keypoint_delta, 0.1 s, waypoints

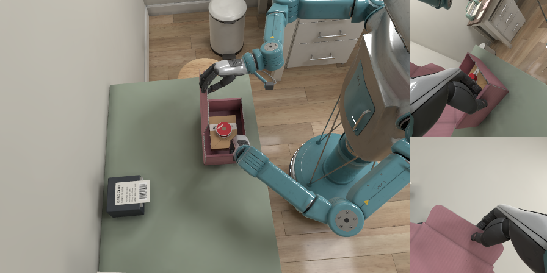R -30 871 600, -65 70 -29, -72 -69 -4, 0, tips 15 43 124, 19 56 125, 5 54 126. L 59 1078 467, -26 97 -1, 5 1 -100, 5, tips 16 -37 124, 21 -56 125, 4 -57 125. Base. Camera 1143, -4 89 45, 100 4 0

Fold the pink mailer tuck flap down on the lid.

R528528500466467501467453501t504531484i501477489m500487493 L500500501500500503500500493t502483494i499510496m501504498 B500500500
